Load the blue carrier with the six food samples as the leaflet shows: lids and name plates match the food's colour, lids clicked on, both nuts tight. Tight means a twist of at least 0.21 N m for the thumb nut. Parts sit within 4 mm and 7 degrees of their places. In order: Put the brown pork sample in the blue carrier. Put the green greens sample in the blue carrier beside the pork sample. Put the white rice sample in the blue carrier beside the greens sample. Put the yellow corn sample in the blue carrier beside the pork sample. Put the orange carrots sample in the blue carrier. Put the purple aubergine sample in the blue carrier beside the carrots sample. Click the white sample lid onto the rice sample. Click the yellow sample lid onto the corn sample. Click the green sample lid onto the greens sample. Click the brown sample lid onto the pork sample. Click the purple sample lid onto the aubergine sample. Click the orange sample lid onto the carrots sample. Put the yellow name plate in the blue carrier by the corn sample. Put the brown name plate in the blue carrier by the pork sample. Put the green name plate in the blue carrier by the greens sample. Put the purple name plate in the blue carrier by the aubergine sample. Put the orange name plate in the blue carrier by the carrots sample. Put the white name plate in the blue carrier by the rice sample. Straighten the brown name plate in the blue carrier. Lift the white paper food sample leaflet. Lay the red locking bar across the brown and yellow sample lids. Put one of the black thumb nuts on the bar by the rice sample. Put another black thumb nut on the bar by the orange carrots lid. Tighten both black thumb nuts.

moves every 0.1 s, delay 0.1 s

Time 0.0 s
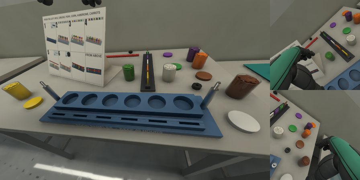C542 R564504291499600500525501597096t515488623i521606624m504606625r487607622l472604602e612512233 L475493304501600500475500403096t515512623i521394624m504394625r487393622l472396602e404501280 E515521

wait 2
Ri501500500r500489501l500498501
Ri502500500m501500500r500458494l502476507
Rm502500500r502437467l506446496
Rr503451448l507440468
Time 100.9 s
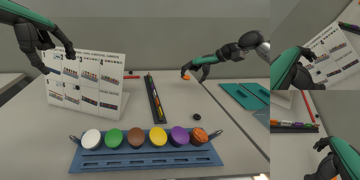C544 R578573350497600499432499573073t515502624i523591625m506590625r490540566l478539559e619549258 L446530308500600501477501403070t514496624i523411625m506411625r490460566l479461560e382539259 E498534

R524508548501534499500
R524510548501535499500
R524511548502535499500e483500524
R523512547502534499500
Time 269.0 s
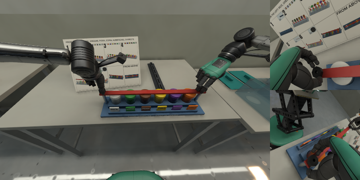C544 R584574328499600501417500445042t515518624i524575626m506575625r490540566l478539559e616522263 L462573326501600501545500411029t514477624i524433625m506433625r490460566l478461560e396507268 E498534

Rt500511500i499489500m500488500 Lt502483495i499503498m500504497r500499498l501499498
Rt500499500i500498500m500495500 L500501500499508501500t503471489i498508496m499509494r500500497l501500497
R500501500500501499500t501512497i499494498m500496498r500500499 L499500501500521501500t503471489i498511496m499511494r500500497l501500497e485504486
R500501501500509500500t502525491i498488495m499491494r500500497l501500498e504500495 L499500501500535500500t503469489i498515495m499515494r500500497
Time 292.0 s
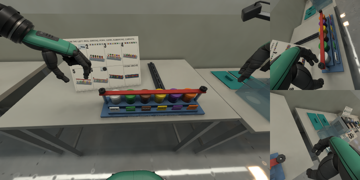C544 R597546315499600500577501564044t515517624i524576625m506576625r490541566l479539559e627529235 L450545312500600501410501457044t515483624i524424625m506424625r490460566l478461560e376518241 E498534

hold
hold
hold
hold
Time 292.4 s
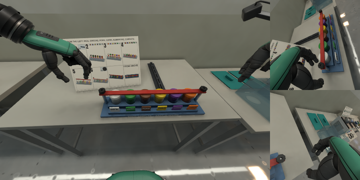C544 R597546315499600500577501564044t515517624i524576625m506576625r490541566l479539559e627529235 L450545312500600501410501456044t515483624i524424625m506424625r490460566l478461560e376518241 E498534

hold
hold
hold
hold
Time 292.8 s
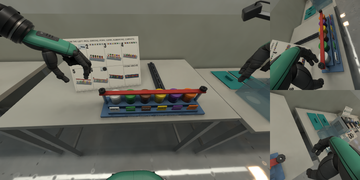C544 R597546315499600500577501564044t515517624i524576625m506576625r490541566l479539559e627529235 L450545312500600501410501456044t515483624i524424625m506424625r490460566l478461560e376518241 E498534

done
